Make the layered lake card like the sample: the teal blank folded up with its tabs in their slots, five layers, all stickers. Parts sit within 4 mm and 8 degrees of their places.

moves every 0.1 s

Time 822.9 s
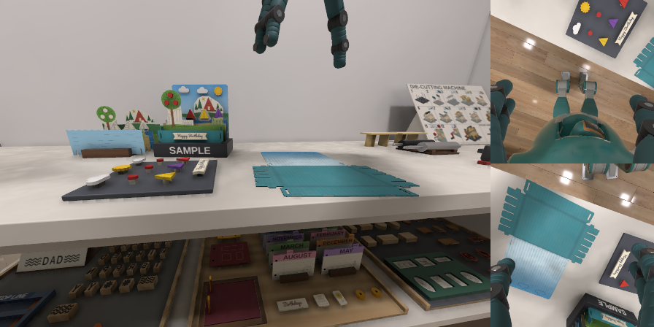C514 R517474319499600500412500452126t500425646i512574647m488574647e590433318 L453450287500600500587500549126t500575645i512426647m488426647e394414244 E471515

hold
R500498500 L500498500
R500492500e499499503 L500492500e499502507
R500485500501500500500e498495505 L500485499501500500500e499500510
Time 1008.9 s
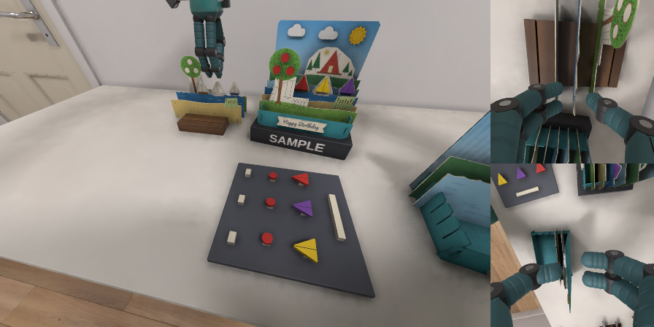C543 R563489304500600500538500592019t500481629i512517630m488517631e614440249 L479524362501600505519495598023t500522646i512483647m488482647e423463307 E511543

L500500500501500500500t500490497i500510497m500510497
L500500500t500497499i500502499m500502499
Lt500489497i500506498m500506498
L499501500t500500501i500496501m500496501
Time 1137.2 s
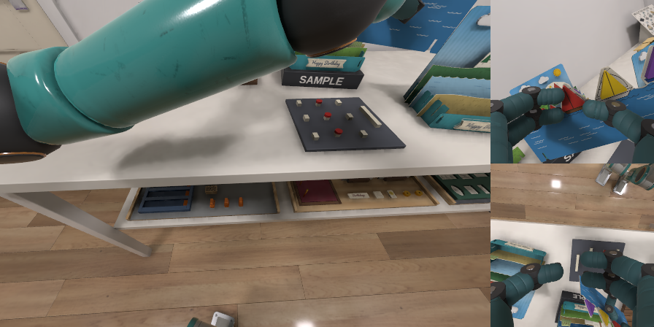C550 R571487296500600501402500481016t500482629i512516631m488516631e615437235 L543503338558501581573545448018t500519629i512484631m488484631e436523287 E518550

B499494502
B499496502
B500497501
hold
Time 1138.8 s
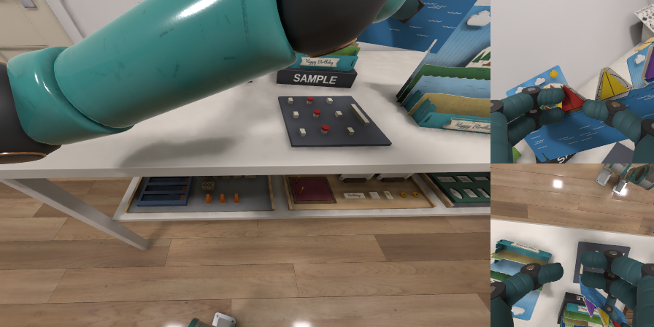C550 R571487296500600501402500481016t500482629i512516631m488516631e615437235 L543503338558501581573545448018t500519629i512484631m488484631e436523288 E518550

B499490504
B499490505
B499491505
Lt500497499i500504498m500503499 B499492504
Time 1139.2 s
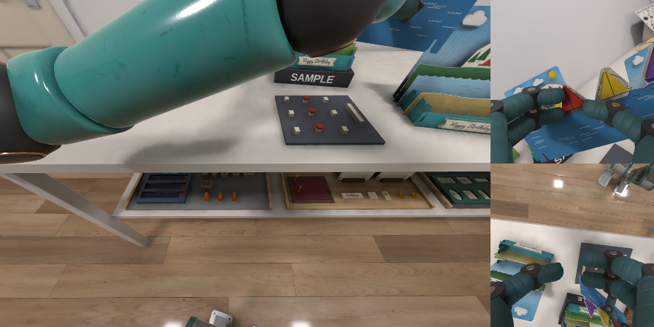C550 R571487296500600501402500481016t500482629i512516631m488516631e615437235 L543503338558501581573545448018t500519629i512484631m488484631e436523287 E518550

B499492503
B499493503
B500495503
B500496502
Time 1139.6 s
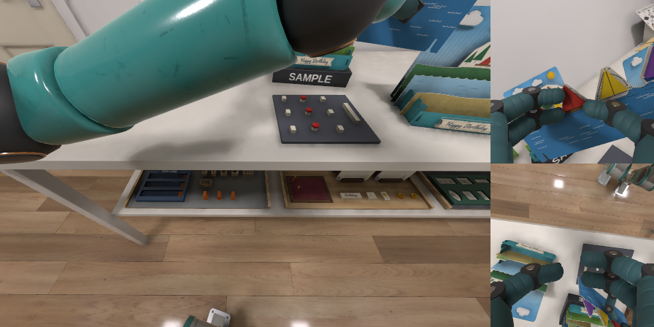C550 R571487296500600501402500481016t500482629i512516631m488516631e615437235 L543503338558501581573545448018t500519629i512485631m488485631e436523287 E518550

hold
hold
B500499501
B499498501
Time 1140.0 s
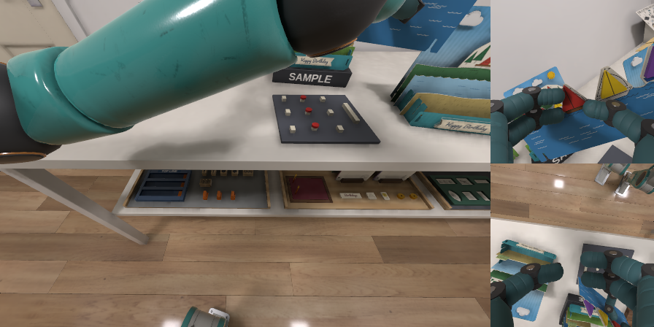C550 R571487296500600501402500481016t500482629i512516631m488516631e615437235 L543503338558501581573545448018t500519629i512485631m488485631e436523287 E518550

B499497502
B500495502
B500494503
B499493503
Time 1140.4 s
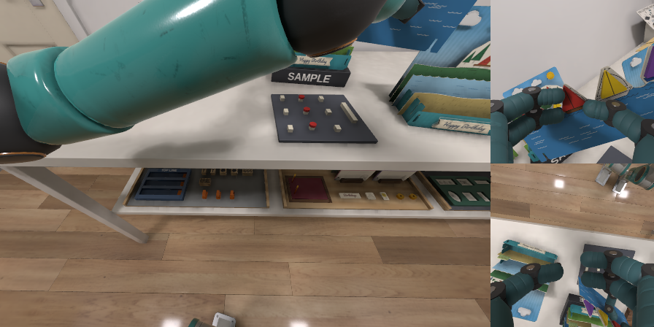C550 R571487296500600501402500481016t500482629i512516631m488516631e615437235 L543503338558501581573545448018t500519629i512485631m488485631e436523287 E518550

B499492504
B499491504
B499490505
B499490505
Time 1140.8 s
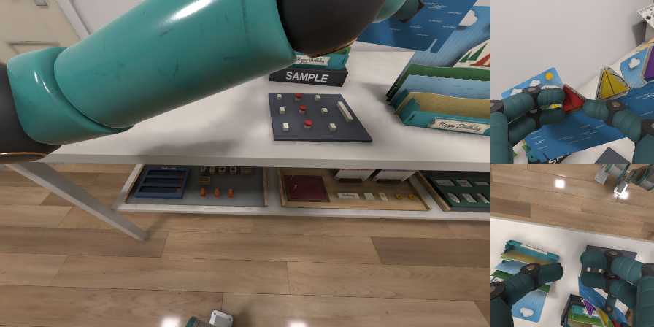C550 R571487296500600501402500481016t500482629i512516631m488516631e615437235 L543503338558501581573545448018t500519629i512485631m488485631e436523288 E518550

B499490505
B499490505
B499490505
B498490504
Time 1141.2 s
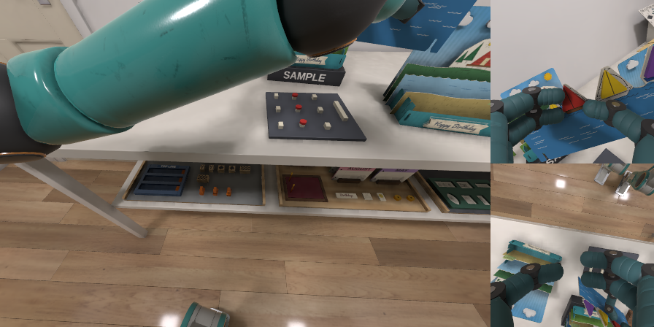C550 R571487296500600501402500481016t500482629i512516631m488516631e615437235 L543503338558501581573545448018t500519629i512485631m488485631e436523288 E518550

B499491504
B499492504
B499493504
B499494503
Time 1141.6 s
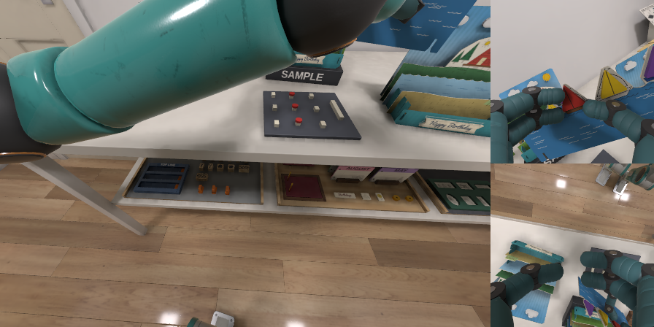C550 R571487296500600501402500481016t500482629i512516631m488516631e615437235 L543503338558501581573545448018t500519629i512485631m488485631e436523287 E518550

B500495502
B500496502
hold
B499499501
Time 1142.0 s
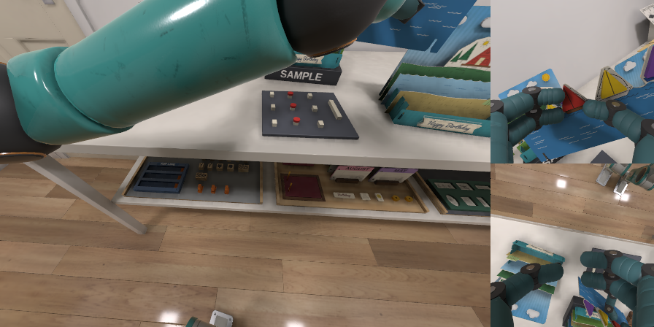C550 R571487296500600501402500481016t500482629i512516631m488516631e615437235 L543503338558501581573545448018t500519629i512485631m488485631e436523287 E518550

B500499500
B500498501
B500496501
B499495502
